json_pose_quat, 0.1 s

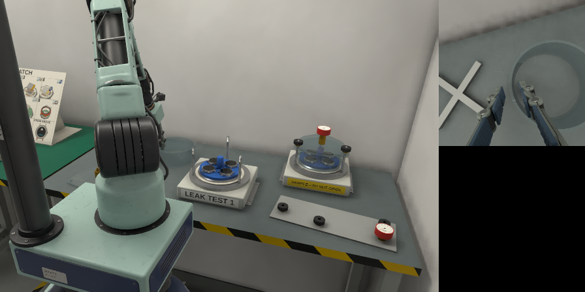R 594 229 903, 39 1 -92, 0 -100 -1, 31. Base. Camera -475 -323 1437, 87 25 -41, 29 -96 3
{"arm": {"position": [0.594, 0.229, 0.903], "rotation": [0.003, -0.980, -0.001, -0.201], "gripper": 0.031}, "base": [0.000, 0.000, 0.000]}

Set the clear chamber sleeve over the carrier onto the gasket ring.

{"arm": {"gripper": 0.000}}
